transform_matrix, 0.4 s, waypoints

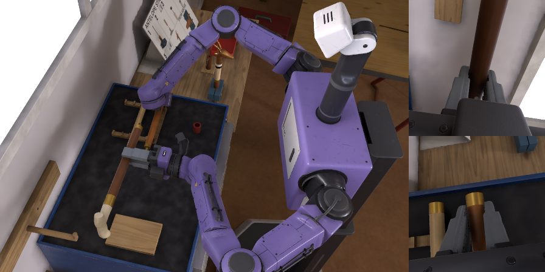R 528 -319 42, -11 -63 -77, -99 16 0, 23. L 593 71 232, 98 -19 -1, 1 0 100, 23. Base. Camera 428 750 1237, -4 -60 -80, -100 -1 6
right matrix: -0.123 -0.987 -0.107 0.528 -0.756 0.163 -0.635 -0.319 0.644 0.003 -0.765 0.042; gripper: 0.023
left matrix: 0.194 0.012 0.981 0.593 0.981 0.001 -0.194 0.071 -0.003 1.000 -0.012 0.232; gripper: 0.023
base: 0.000 0.000 0.000

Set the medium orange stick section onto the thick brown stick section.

right matrix: 0.307 -0.937 0.169 0.533 -0.705 -0.343 -0.621 -0.299 0.639 0.072 -0.766 0.102; gripper: 0.013
left matrix: 0.194 0.009 0.981 0.592 0.981 -0.006 -0.194 0.071 0.004 1.000 -0.010 0.233; gripper: 0.000
